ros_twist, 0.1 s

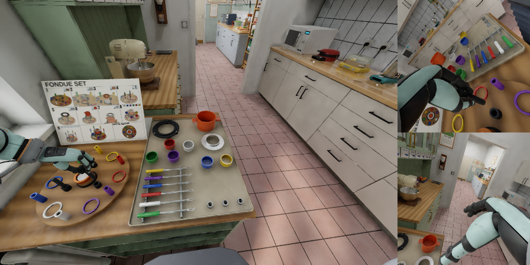R 397 -221 570, 36 41 -84, 91 -33 23, 81, tips 13 -10 103, 18 89 104, 3 90 105. L 409 324 132, 2 -3 -100, -35 94 -4, 4, tips 13 -30 105, 20 -47 106, 5 -46 105. Base. Head -6 36. Camera 147 -9 519, 72 -9 -69, -11 -99 2

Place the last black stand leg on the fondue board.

right_twist: {linear: {x: 0.000, y: 0.000, z: 0.000}, angular: {x: 0.00, y: 0.00, z: 0.00}}
right_gripper: {position: 0.081}
right_thumb: {thumb_x: 0.000, thumb_y: 0.000, thumb_z: 0.000}
right_index: {index_x: 0.000, index_y: 0.000, index_z: 0.000}
right_middle: {middle_x: 0.000, middle_y: 0.000, middle_z: 0.000}
left_twist: {linear: {x: 0.001, y: 0.032, z: -0.035}, angular: {x: 0.02, y: 0.00, z: 0.04}}
left_gripper: {position: 0.000}
left_thumb: {thumb_x: 0.000, thumb_y: 0.000, thumb_z: 0.000}
left_index: {index_x: 0.000, index_y: 0.000, index_z: 0.000}
left_middle: {middle_x: 0.000, middle_y: 0.000, middle_z: 0.000}
cmd_vel: {linear: {x: 0.000, y: 0.000}, angular: {z: 0.00}}
head: {pan: 0.00, tilt: 0.00}
